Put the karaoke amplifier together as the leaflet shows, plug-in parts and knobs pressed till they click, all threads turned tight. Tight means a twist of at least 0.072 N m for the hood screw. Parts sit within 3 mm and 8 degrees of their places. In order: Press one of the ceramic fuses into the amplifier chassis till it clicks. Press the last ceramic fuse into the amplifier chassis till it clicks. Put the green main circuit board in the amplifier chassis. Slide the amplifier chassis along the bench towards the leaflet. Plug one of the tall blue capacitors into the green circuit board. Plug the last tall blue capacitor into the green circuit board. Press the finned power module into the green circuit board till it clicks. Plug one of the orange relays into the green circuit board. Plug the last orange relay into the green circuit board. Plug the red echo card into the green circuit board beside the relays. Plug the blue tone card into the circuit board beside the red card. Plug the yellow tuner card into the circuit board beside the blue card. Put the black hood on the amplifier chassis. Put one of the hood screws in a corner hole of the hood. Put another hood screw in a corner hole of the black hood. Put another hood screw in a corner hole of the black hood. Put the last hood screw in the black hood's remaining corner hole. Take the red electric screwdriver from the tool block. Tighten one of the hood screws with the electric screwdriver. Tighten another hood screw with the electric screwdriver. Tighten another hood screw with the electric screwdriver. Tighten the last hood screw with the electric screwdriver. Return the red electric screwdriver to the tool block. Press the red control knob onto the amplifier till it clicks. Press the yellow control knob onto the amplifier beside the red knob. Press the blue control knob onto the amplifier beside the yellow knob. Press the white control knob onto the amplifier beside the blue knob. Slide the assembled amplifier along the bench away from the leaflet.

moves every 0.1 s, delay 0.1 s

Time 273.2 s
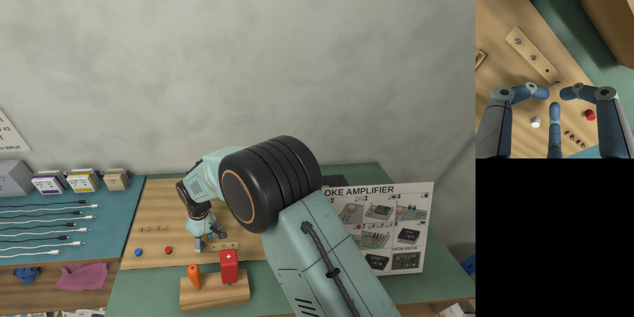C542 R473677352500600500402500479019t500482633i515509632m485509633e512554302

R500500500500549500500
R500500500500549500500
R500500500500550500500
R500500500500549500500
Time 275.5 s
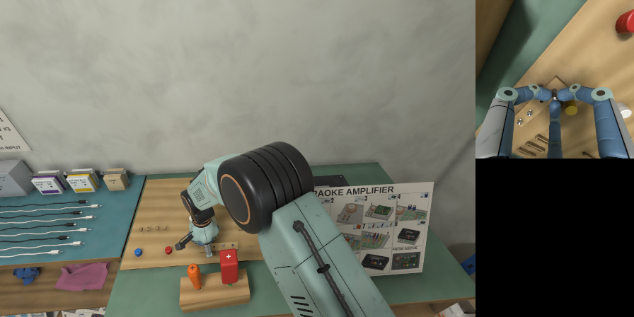C542 R475685351500600500469500595011t500486633i511507633m489507633e511559304

R498500497
R497501497
R497501497m501499499
R498501497m502498498
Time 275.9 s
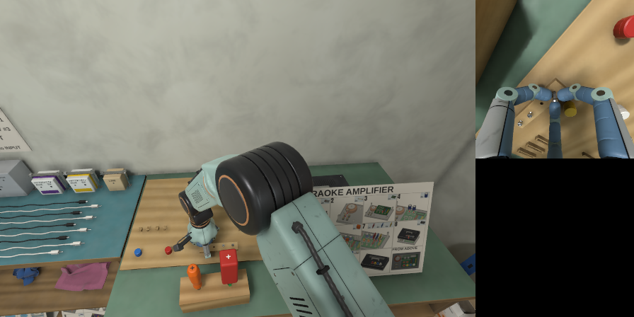C542 R473685350500600500469500595012t500486633i511507633m487508634e510559304

hold
Rm503498498
hold
hold
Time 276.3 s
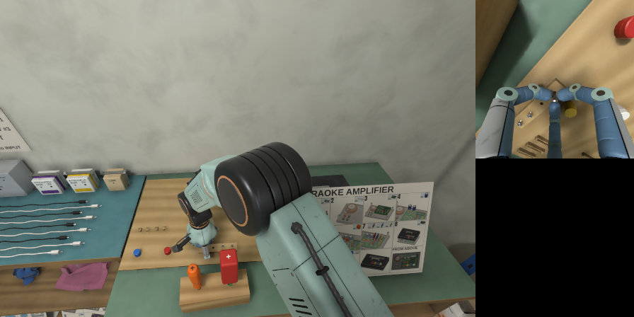C542 R473685350500600500469500595012t500486633i511507633m487508633e510559304

R499500499m503497499
R499499499
R499498499m504497499
R499499498m504498498
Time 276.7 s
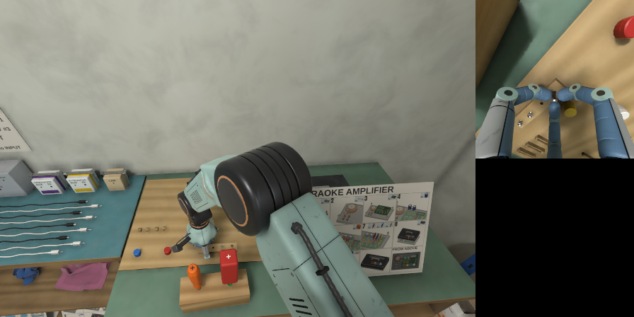C542 R473685350500600500469500595011t500486633i511507633m487506633e511558303

R499499498
R499499499
R499498499m499501501
hold
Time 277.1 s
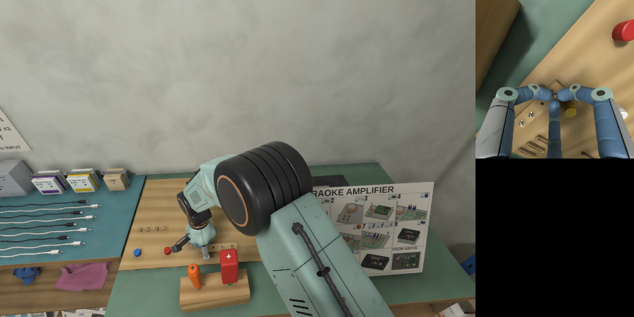C542 R473684349500600500469500595009t500486633i511507633m490505631e510558303

R499499499m498502502
R499499499m498501501
R499499499
R499499499
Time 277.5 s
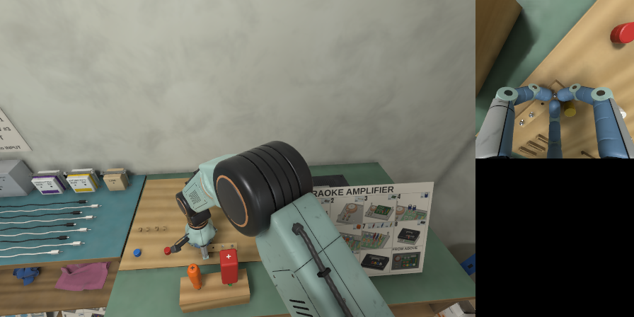C542 R472684349500600500469500595010t500486633i511507633m489506633e510557303

R499499499
R499499499
R499499499
R499499499
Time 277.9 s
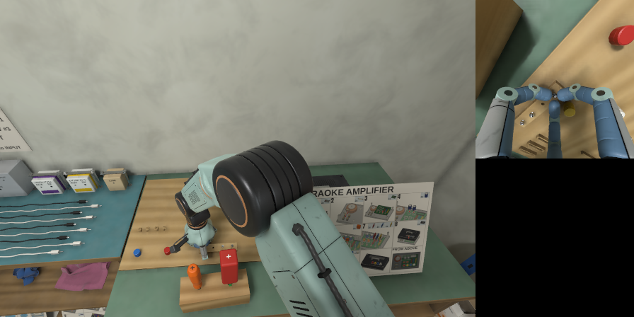C542 R472683348500600500469500595011t500486633i511507633m488506633e510557302

R499500499
hold
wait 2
Rt500497500i503502500m498502500
hold
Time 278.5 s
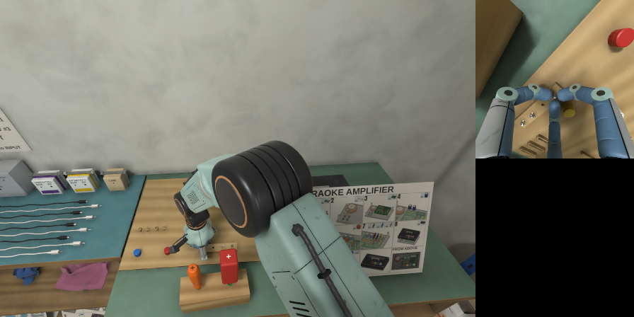C542 R472683348500600500469500595012t500486633i512507633m488507633e510557302

hold
hold
R501501501501500500500
R502502502502500502500
R502503503502500503500
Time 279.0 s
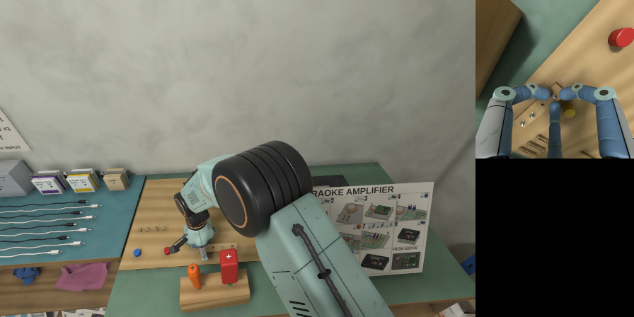C542 R472683348499600501469499595017t500483633i514509633m486508633e510557302

R501505501
R500506500
R500505500
R500503500
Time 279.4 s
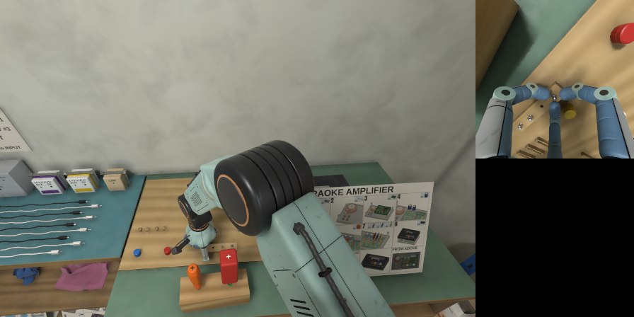C542 R472685349497600502469497595017t500483633i514509633m486508633e511558303

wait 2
Rm499500500
Rt500505500i495497500m504497500
hold
Rt500505500m504497500
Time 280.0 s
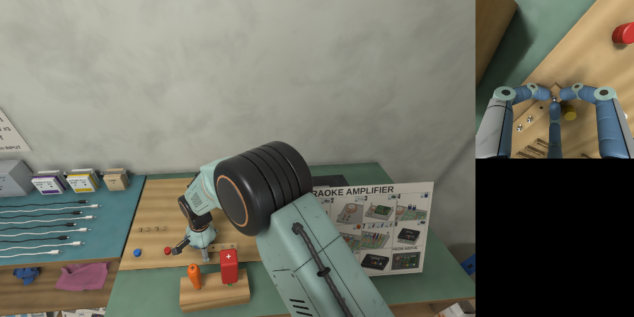C541 R472686349497600502469497595012t500486633i512507633m488507633e510558303

Rt500504500i495497500m505497500
Rt500499500i495497500m501500500
Rt500501498i497498497m503499497
Rt500504496i494497494m506497494
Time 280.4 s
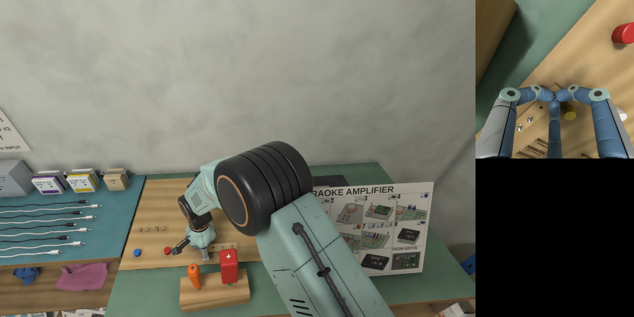C541 R472686349497600502469497595006t500488633i508505633m490505633e510558303

Rt500507495i493496493m509495493
hold
Rt500505497
Ri495497497m506497497
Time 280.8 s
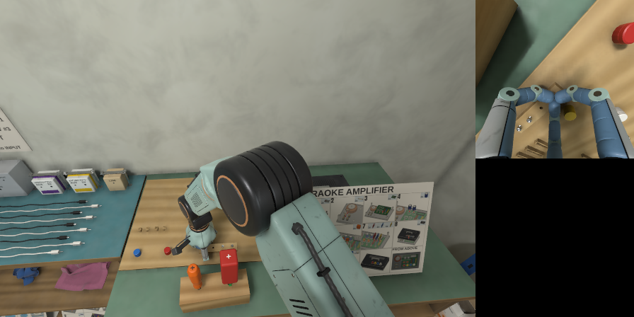C541 R472686349497600502469497595003t500490631i508505631m492505631e510558303

Rt500501500i498499499m502498499
hold
R500500500
R500497500t500502499i498498499
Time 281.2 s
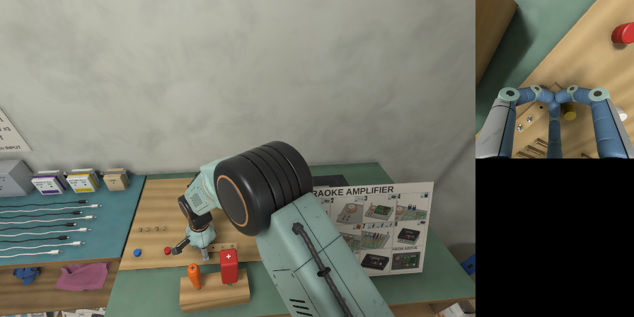C541 R472686349497600502469497595003t500490631i508505631m491505631e510558303

R500492500
R500489500m503498498
R500487500t500503499m504498498
R502482502499501500500
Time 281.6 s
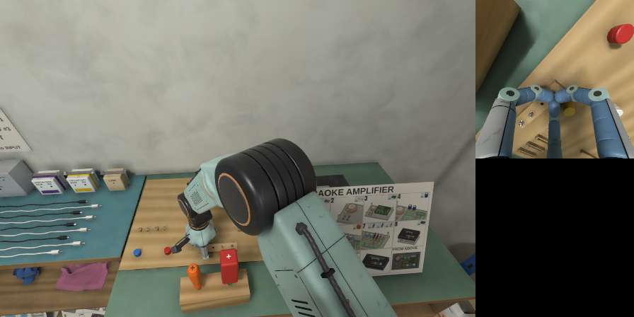C542 R472682349497600502469497595003t500490632i508504632m491504632e512555302

R506477506499503500500i496498498
R516476515500507500500t500504498i495497497m504497497
R527477525500511500500t500505497i494497496m506496496
R537481535500514500500i494496495m507496495
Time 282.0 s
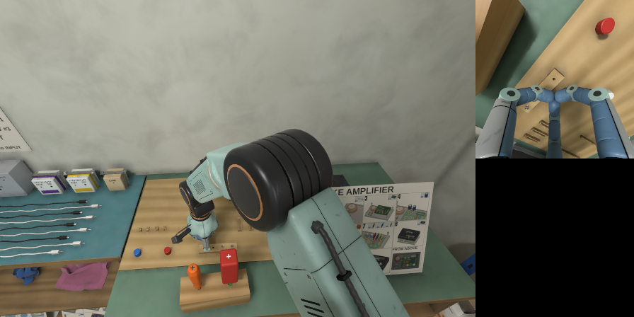C541 R477672354497600502477497597003t500490632i508504632m492504632e518549302

R542485541500517499500t500506496i493496495m507495494
R545488544500518499500m508495494
R546492544500518500500
R546495544501519500500i492495495
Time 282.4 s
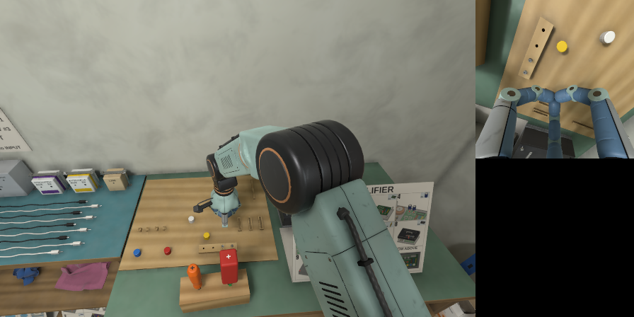C542 R496666372498600502502498600002t500491632i508504632m492504632e528552308

R545496544501519499500
R546497544501519499500
R546499544501519500500
R546501544501519500500
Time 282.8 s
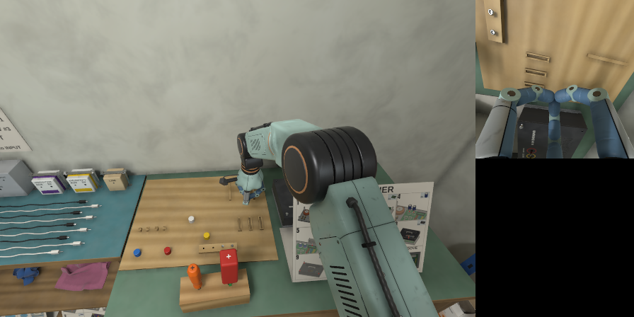C542 R518664393498600503534498594002t500491632i508504632m492504633e538561316

R546502544501518499500
R542504541501517499500
R536505536501515500500
R526506526501511500500
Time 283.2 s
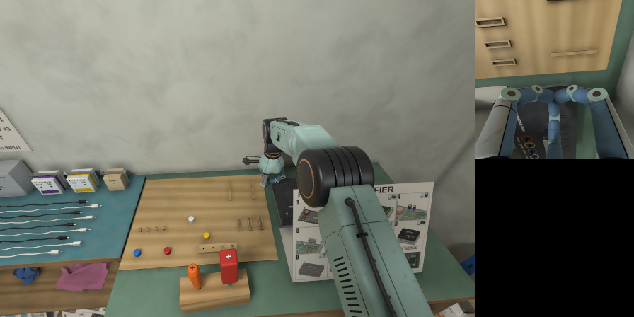C542 R535665409499600503555498583002t500491632i508504632m492504633e547581325

R516507516501507500500
R508505508
hold
hold
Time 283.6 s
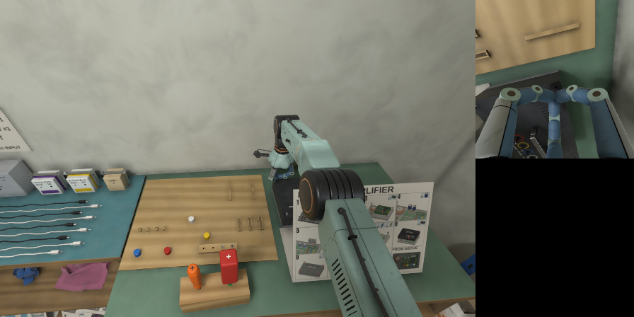C542 R542668415499600504562497578002t500491632i508504632m492504633e549591327

R499499501501500500500
hold
R500500500
hold
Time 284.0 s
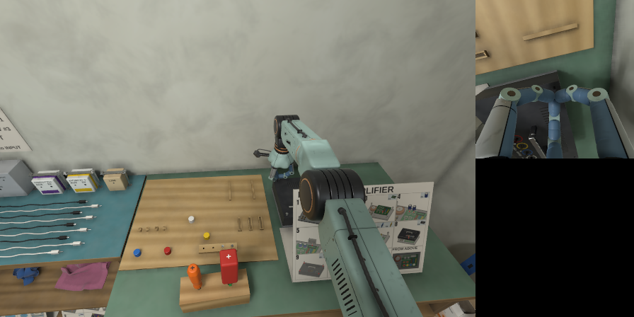C542 R541667416499600505562497578002t500491632i508504632m492504633e549590327

hold
R500493500
R500486500
R499482499
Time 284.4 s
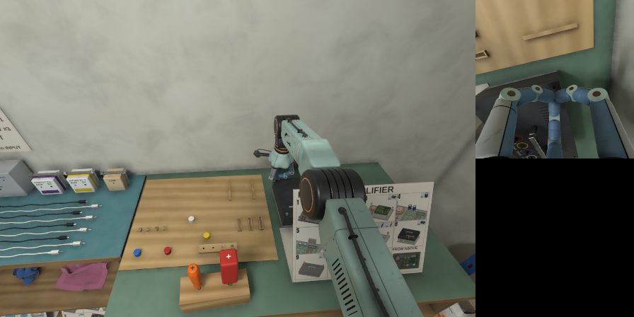C542 R541665416499600505562496578002t500491632i508504632m492504633e549588327

R498482498500498500500
R490488494500492499500
R480499487499484499500
R467506479499473499500
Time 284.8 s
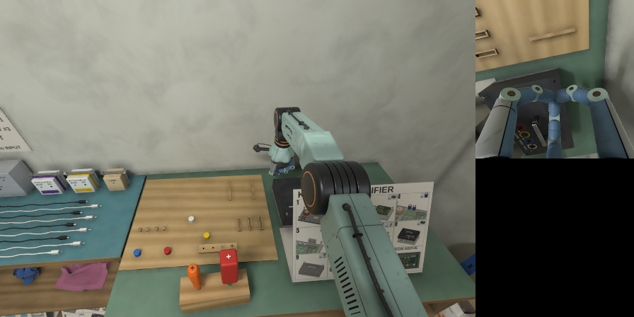C542 R538660414500600505555496583002t500491632i508504632m492504633e546580325

R457508472499465499500i493495495m508494493
R450510467498460498500
R447513465498457498500
R447515466498457499500
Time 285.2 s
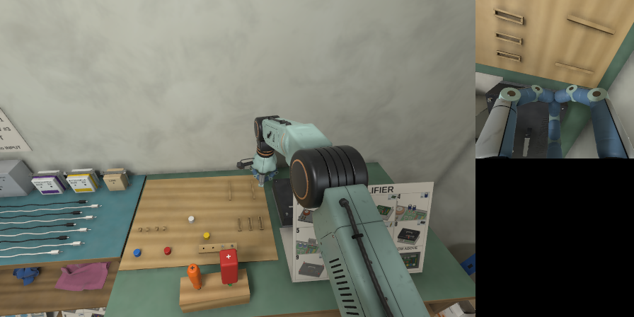C541 R519664401500600503504497600002t500491632i508504632m492504633e536568320

R448516466498457500500
R449519467498458500500
R452523469498460500500
R461525475498468500500
